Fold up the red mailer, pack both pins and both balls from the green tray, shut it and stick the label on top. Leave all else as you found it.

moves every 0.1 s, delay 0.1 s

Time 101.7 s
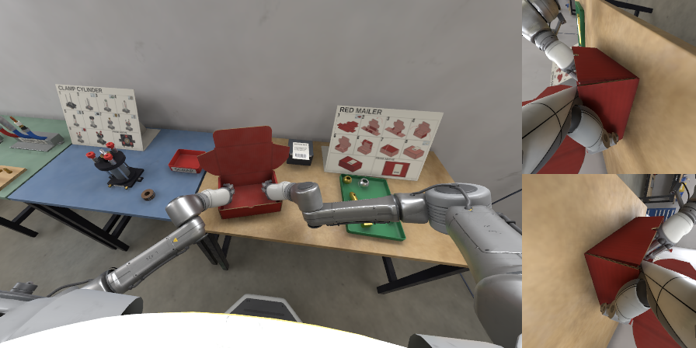C549 R520657370510557582404527493030t516536634i524583635m506580635r489576631e616590307 L462657362481561577402492483014t516464634i525434634m507434635r488434631e391628255 E506550

R502510502509498501500t497482499i501499500m500499500 Lt500502500i500499500m500497500r500498500
Ri500497500m500498500r500498500 Li500498501r500498500
Rm500498500 Li500497501
Rt500499501i500497500m500498500 Lt500501501
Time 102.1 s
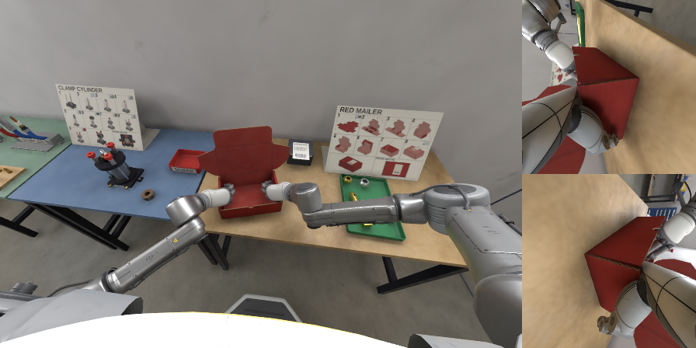C549 R520657370511556582404527494045t513518633i524581635m506579635r489575631e615590307 L462657362481561577402492483018t516466634i525433635m507431635r488432631e392628255 E506550

Rt500502501i500497500m500497500
Rt501504501m500497500
Rt501506501i500497500m500497500
R502509504508498502500t500498500i500505500m500505500r500507500 Lt500503500i500498500m500498500r500497500
R502507504507498502500t499496500i500504500 L496510503509502501500t499506499i500494500m500494500r500494500
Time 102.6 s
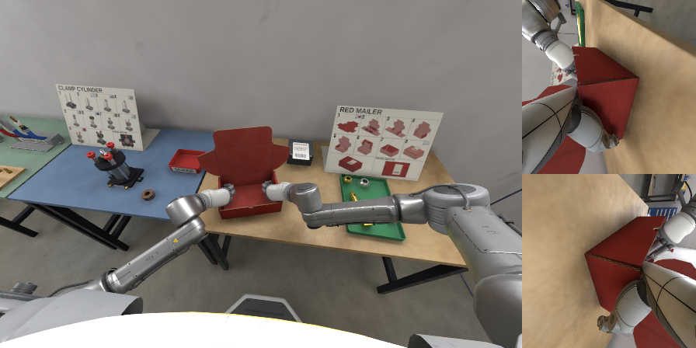C549 R520657370511556582404528494038t514522634i525578635m506575635r489575631e615591307 L462657362481561577402492483019t516467635i525432635m507431635r488431631e392628255 E506550

R502505504506498502500 L496508503508502500500t499509499i500491500m500491500r500491500
R502503504505499501500i500499500 L497506503507502500500t498511499i500489500m500489500r500489500
R502501503504499501500i500499500 L497504503506502500500t499508500
R502499503503499501500t500501500 L497502503505502500500
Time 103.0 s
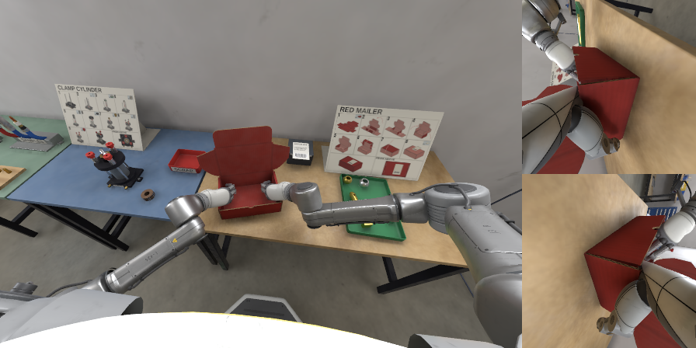C549 R521657369512557581404528494048t513517634i525582635m506581635r488581631e615590307 L462656361481561577402492483039t514477634i525421635m507421635r488421631e391627254 E506550

R502497503502499501500t500502500 L497500503504502499500
R501496502501499501500t500503500 L498499502502502499500
R500495500500499501500 L498497500501501499500
R500495499499499501500 L499496499500501499500
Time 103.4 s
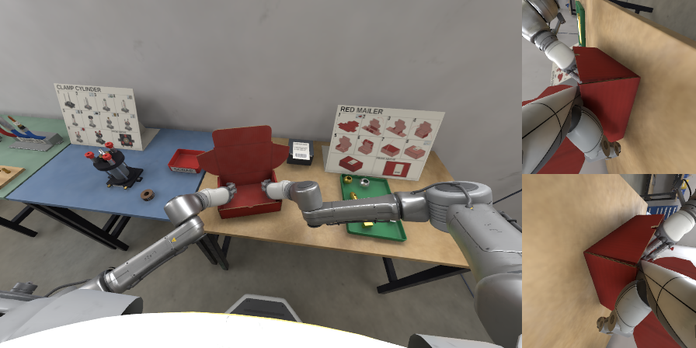C549 R521655369512557581404527495046t513519634i525581635m506581635r488582631e616588306 L461656361482561577402492483045t514480634i525419635m507418635r488418631e390627254 E506550

R500492497496499503500 L501492497498501499500
R500486493491499506500 L503485492494501497500
R500481489487498510500 L504480487490500496500e489488514
R500479486485497511500 L504479485487500496500e488487517
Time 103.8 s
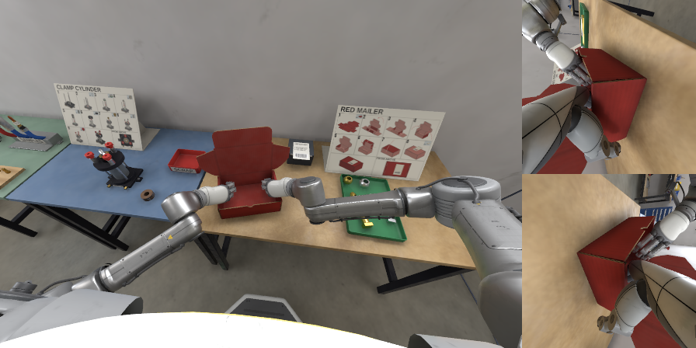C549 R521651367507565576403521491045t514520634i525581635m506581635r489582631e620581307 L462652359484566573402494484045t514480634i525419635m507418635r488418631e387623257 E506550

R500478486485497511500 L504478485486499496500e489486520
R500477488484499509500 L503477487486498495500
R501476491483502507500 L502476489485496495500
R502475493483505504500 L501475491484494495500
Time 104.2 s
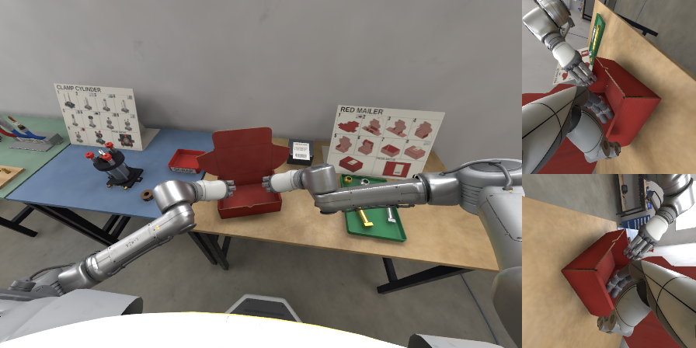C549 R520643362495580560401505486045t514520634i525581635m506581635r489582631e624567310 L463643353487580559402497482045t514480634i525419635m507418635r488418631e382618264 E506550

R503475493482507502500 L500474492483492494500
R504474493482508500500 L499474493483492494500
R507476493483508500500e492446511 L492476490484494495500
R516483492487507500500e498455502 L476483486487497496500e478476499
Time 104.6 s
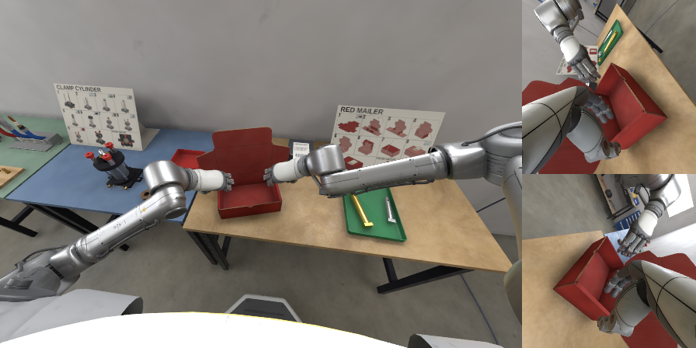C549 R522633358498592539400500495045t514520634i525581635m506581635r489582631e622546314 L463633349489592538404500472045t514480634i525419635m507418635r488418631e379611273 E506550

R525490493490506500500 L461489483490500497500e467469482
R529492492491506500500 L455492481492502498500e463462474
R530492493492506500500 L454492482492503498500e465458472
R530493493492506500500 L454493482492503498500e469457472
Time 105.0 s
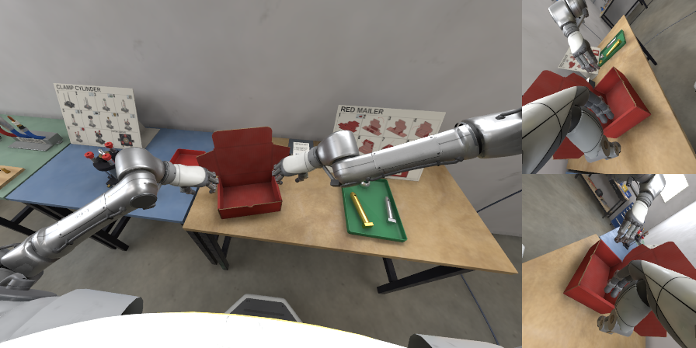C549 R532628355500597525400499505045t514520634i525581635m506581635r489582631e626533310 L447629341493597525404500473045t514480634i525419635m507418635r488418631e365596262 E506550

R526495494493505500500 L461494485493502498500e477463477
R515497497 L478496492e489480489
R505499499498501500500 L492499497498500500500
hold
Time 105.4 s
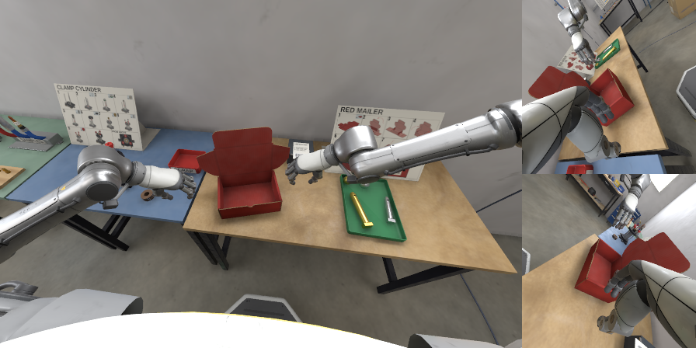C549 R541627354501598518401499510045t514520634i525581635m506581635r489582631e626525309 L435627336496598518403501475045t514480634i525419635m507418635r488418631e359587256 E506550

hold
L501499499
hold
R500500497
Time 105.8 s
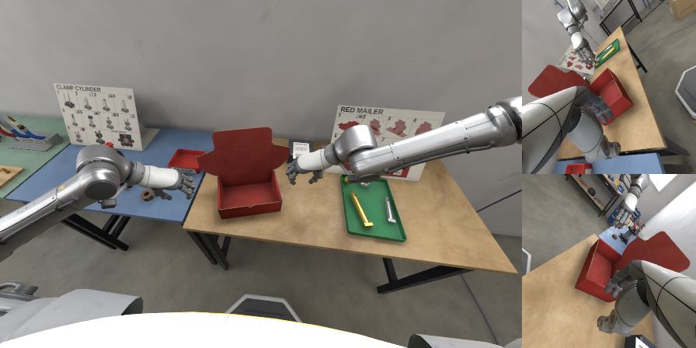C549 R540627354501599517401499510045t514520634i525581635m506581635r489582631e626525308 L435627336496599517403500475045t514480634i525419635m507418635r488418631e359586255 E506550

R500500497
hold
hold
R491507504497495500500
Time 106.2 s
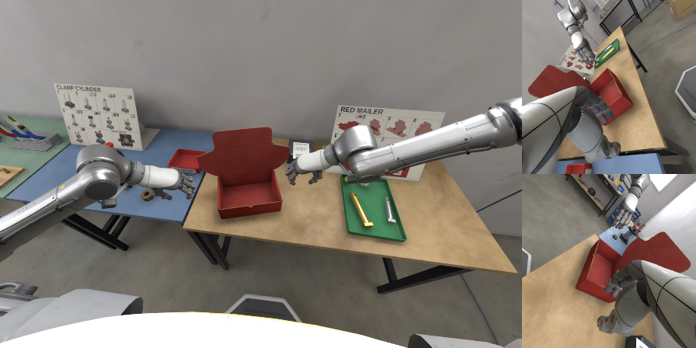C549 R540627353501599517401499510045t514520634i525581635m506581635r489582631e626525308 L435627336496598517403500475045t514480634i525419635m507418635r488418631e359586256 E506550

R482513512494491500500e409444544
R480511522494490500500e390447545
R479509526494490499500e418484532
R477514521492487499500e452520524
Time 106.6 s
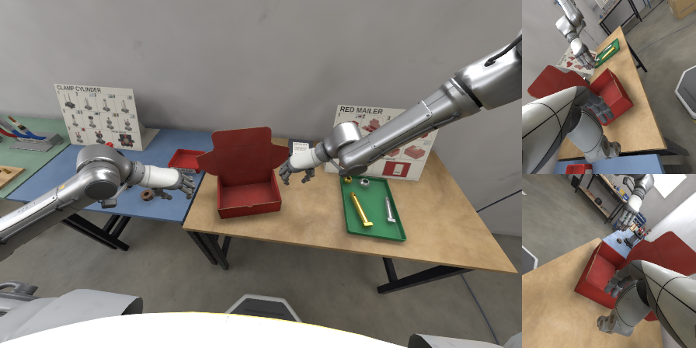C549 R534631359499599510400499499045t514520634i525581635m506581635r489582631e593510323 L435627336496599517403500475045t514480634i525419635m507418635r488418631e359586255 E506550

R483519516492488499500e470535520
R490521510494492500500e483535514
R493519505497496500500e494528508
R496514501e501522505
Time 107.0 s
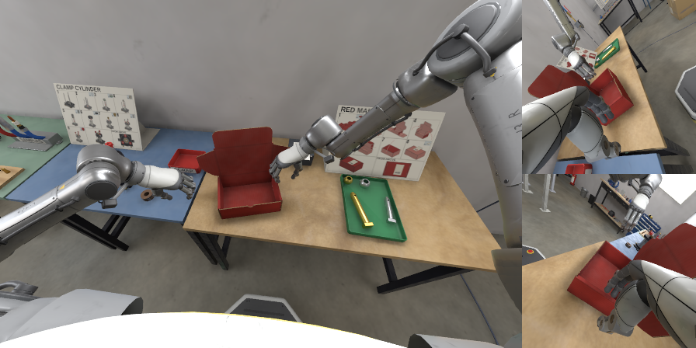C549 R526639365500600500401500484045t514520634i525581635m506581635r489582631e583522329 L435627336496598517403500475045t514480634i525419635m507418635r488418631e358586255 E506550

R499511499e503517503
R502512499e505517502
R503514499i500502501
R503514500m501503501
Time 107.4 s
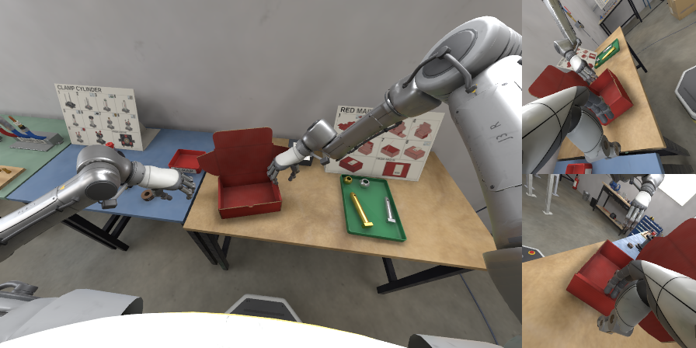C549 R525641367499600499401499483042t514520634i525579634m506579634r489582631e586527330 L435627336496598517403500475045t514480634i525419635m507418635r488418631e359587257 E506550

Ri500504502
Rm501504502
Ri500505502
Rm500505502
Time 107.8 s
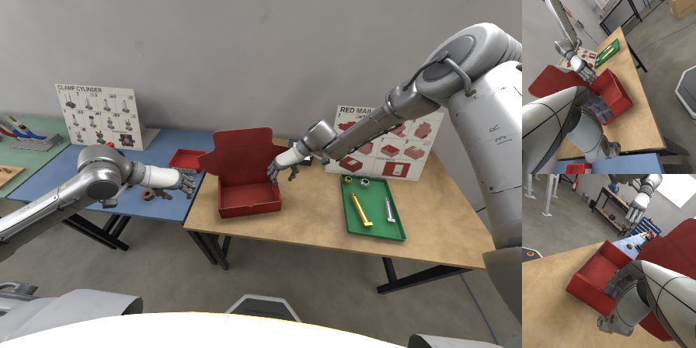C549 R525642367497600499401497483043t514520634i525579634m507579634r489582631e586527330 L435627337496598517403500475045t514480634i525419635m507418635r488418631e359587257 E506550

R503508499i499505502m500505502
R503498499i499506502m500505503e502497499
R504488496502502497500m500505503e512491495
R510480489504506498500e530486488
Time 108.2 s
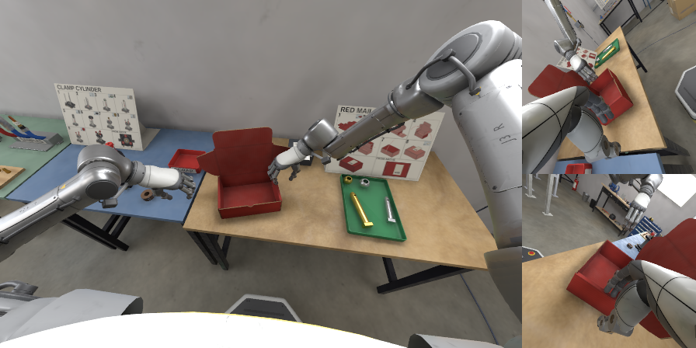C549 R526640365499600499401499484048t514520634i524584636m507584637r489582631e589525328 L435627336496599517403500475045t514480634i525419635m507418635r488418631e359586255 E506550

R518476481507509500500i500498499m500499499
R524478476508511501500i500497499m500497498
R526481475509513500500i500497499m500497498
R526482476509513500500
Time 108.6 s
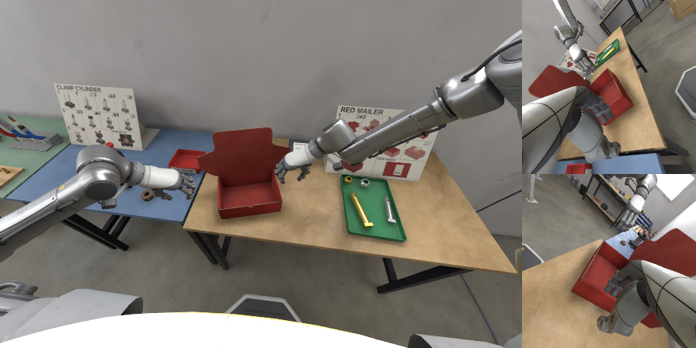C549 R535631358500599511400500500046t514520634i524582635m507582635r489582631e609520319 L435627336496598517403500475045t514480634i525419635m507418635r488418631e359586256 E506550

R521485479507511500500m500499500
R512491488504506500500
hold
R500500499
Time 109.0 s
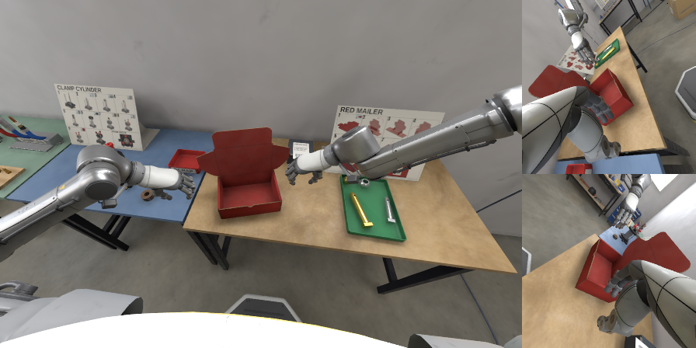C549 R540627353502598518401500510045t514520634i524582635m507581635r489582631e621520311 L434627336496598517403500475045t514480634i525419635m507418635r488418631e358586256 E506550

hold
hold
hold
Lt500502501i500497501m500499500r500501500
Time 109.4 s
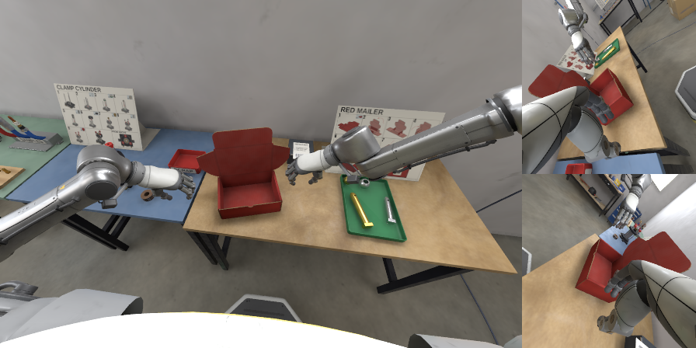C549 R540627353502598517401500510045t514520634i524582635m507581635r489582631e621520311 L435627336496598517403500475045t514480634i525419635m507418635r488418631e359586255 E506550

Lt498510501i500487502m500493501r500512496
Lt497521501i500481502m500482502r500529481
Lt496525499i501475499m500474500r500536459
Lt497521498i500483498m500476499r500526447
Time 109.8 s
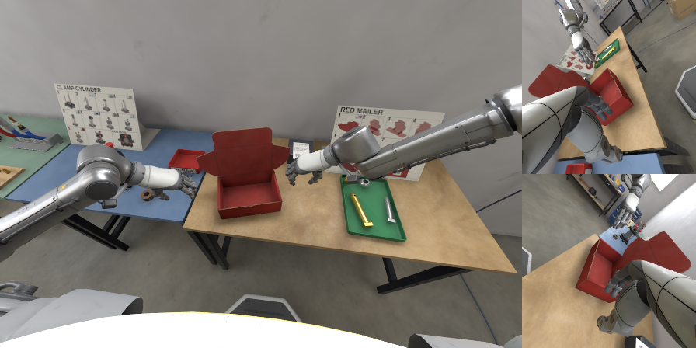C549 R540627353502598517401500510045t514520634i524582635m507581635r489582631e621520311 L435627336496598517403500475082t510499635i525399637m507402637r488447612e359586255 E506550

Li500488498r501510462
Lr501501481
Lr501499494
hold
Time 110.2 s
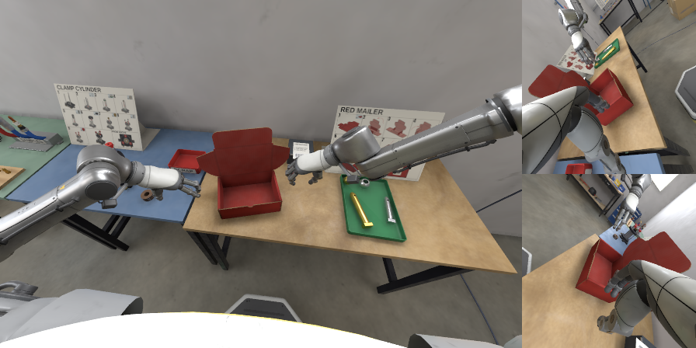C549 R540627353502598517401500510045t514520634i524582635m507581635r489582631e621520311 L435627336496598517403500475103t509510633i525389635m507387635r489457572e359586255 E506550

Rt500498501i501503501m500501500 Lr500500499
Rt498490502i501511502m500508501r500489496
Rt497479501i501523501m500519501r499471481
Rt496475499i500524499m500526500r500464458
Rt497479497m500523499r501474447
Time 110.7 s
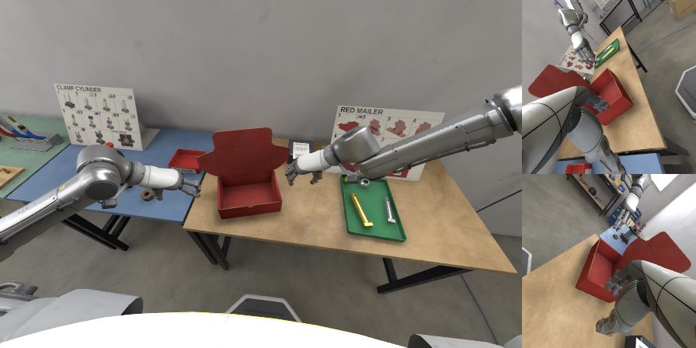C549 R540627353502598517401500510074t511506636i526598637m507594637r487561620e621520311 L435627336496598517403500475103t509510633i525389635m507387635r489457571e359586255 E506550

Ri500509498r502489464
Ri500505499m500506499
Rr500500494
R502499499t501504501i500497501m500499500r500501496
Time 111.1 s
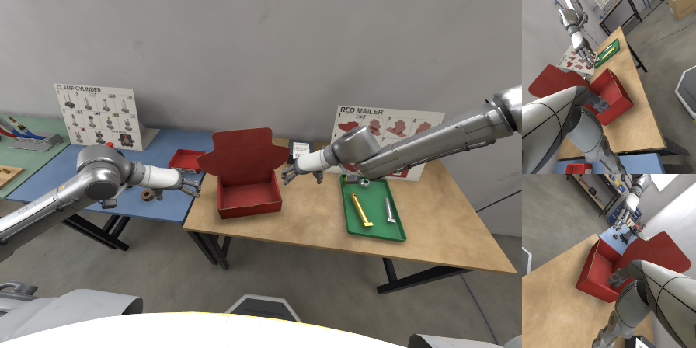C549 R540627353502598517401500510104t509490633i525612635m507612635r490542576e621520311 L435627336496598517403500475103t509510633i525389635m507387635r489457571e359586255 E506550

R517500502t501508501i500493501m500495500
R536501507501498500500t502511501i500490500m500492500
R549501510502497501500t502511500i500490499m500490500
R551502511502496501500t502510500i500491499m500489500
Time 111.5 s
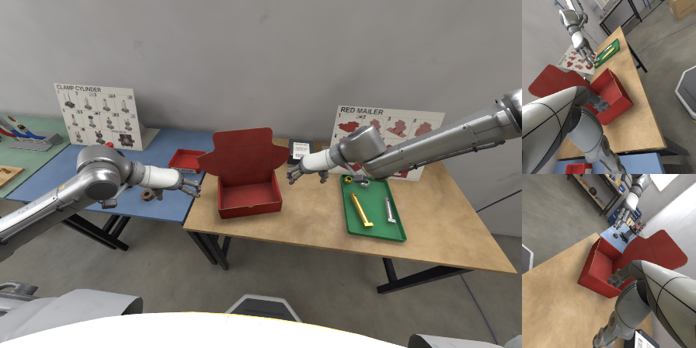C549 R550628355501598518400500508089t510499634i525603636m507606635r489543572e627519306 L435627336496599517403500475103t509510633i525389635m507387635r489457571e359586255 E506550

R550503512503496500500t502510500i500490500m500489500
R549504512503495499500m500489500
R549504513504495500500t501506500i500494500m500495500
R548505513504495500500t501504500i500495500m500495500e515518489
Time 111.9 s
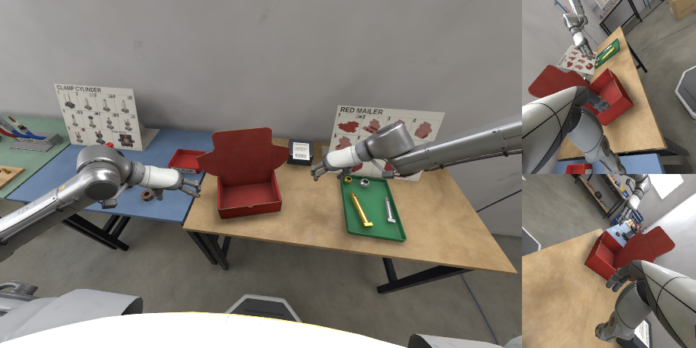C549 R570629361499597523400499501066t512510634i525592635m507593635r489543572e633521300 L434627336496598517403500475103t509510633i525389635m507387635r489457571e358586255 E506550

R549507513503495500500i500498500m500499500r500500499e517526488
R549508513503495499500t500510499i500495500m500494499r500500498e516530489
R549510513504495499500t500501500i500499500m500498500r500500499e514531490
R548511513504495500500t500499500r500500501e508526495
